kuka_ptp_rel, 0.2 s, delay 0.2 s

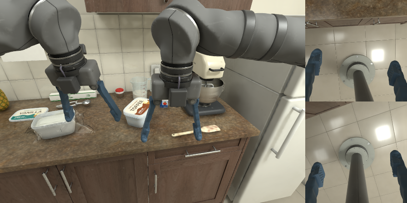R joints 121 31 -90 110 -101 117 -136, 412 -83 270, 3 -1 -100, -5 -100 0, 124. L joints 120 38 -90 107 -109 114 -154, 485 126 293, 21 -7 -97, -13 -99 4, 124. Camera 110 -8 543, 87 -8 -49, -9 -100 0

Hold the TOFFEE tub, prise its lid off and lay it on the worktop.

R: PTP_REL {A1 -1.15, A2 -3.13, A3 -2.00, A4 -5.78, A5 -2.22, A6 -1.84, A7 -0.77}
L: PTP_REL {A1 -4.29, A2 -0.15, A3 -0.41, A4 -1.00, A5 -4.22, A6 -7.74, A7 0.23}
